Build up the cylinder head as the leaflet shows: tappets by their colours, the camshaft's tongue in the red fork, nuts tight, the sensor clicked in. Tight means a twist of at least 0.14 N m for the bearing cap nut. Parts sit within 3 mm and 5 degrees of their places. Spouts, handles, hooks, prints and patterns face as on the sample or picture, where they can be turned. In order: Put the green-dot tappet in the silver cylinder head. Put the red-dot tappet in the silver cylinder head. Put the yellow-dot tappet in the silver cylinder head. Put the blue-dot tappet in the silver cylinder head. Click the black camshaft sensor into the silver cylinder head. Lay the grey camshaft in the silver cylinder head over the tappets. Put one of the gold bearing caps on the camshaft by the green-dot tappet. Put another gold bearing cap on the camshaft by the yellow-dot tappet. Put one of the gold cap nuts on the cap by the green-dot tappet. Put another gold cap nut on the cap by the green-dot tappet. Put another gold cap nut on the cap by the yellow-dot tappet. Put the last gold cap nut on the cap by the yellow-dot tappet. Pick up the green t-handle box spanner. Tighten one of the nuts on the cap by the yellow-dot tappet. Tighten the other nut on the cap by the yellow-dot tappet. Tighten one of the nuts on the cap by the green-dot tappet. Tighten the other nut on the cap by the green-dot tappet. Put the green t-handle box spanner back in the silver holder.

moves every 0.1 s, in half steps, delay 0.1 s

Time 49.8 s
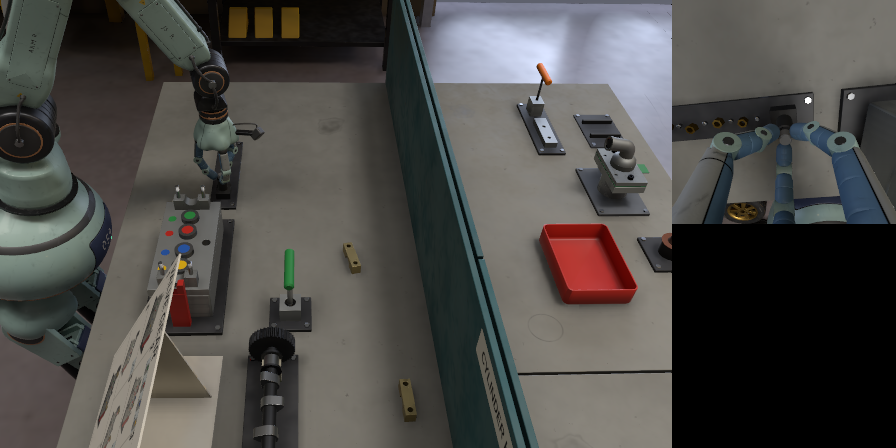C542 R444721537500600500445500416013t500487647i514508647m488507647e393590522

Rm505497499
Rt500506497i493495496m506496496
Rt500515493i483490490m514492490
Rt500518491i478488487m518489487
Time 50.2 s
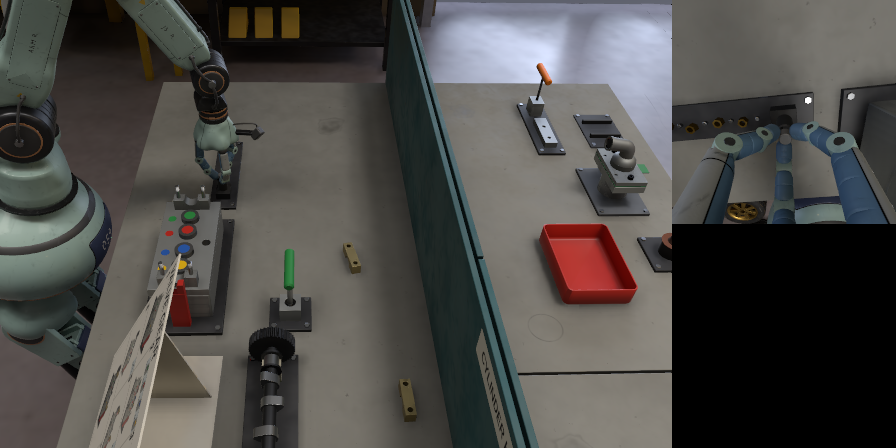C542 R444721537500600500445500416010t500487647i513507647m491506647e393590522

hold
R500492500
R500480500
R501468498
